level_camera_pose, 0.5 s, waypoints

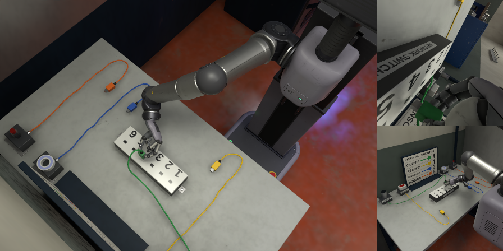R -93 1186 397, -58 41 -70, 77 0 -64, 17, tips 13 24 104, 20 53 105, 5 53 105, -8 36 47. Base. Camera 1281, 5 92 39, 100 -6 0
R477797349442541430577500436017t500500500i500500500m500500500r500500500 B500500500

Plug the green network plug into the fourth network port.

R477800349442541430577501436002t502518494i499491497m500492497
